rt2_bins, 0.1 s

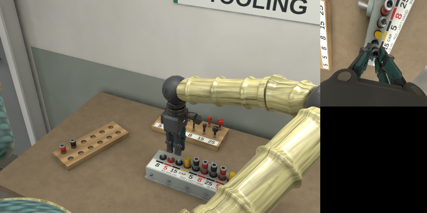R 674 -332 132, 0 0 -100, -86 52 0, 19. Base. Camera -268 -241 942, 83 -4 -56, -5 -100 -2

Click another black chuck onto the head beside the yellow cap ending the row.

0 128 127 122 128 128 128 255 128 128 128
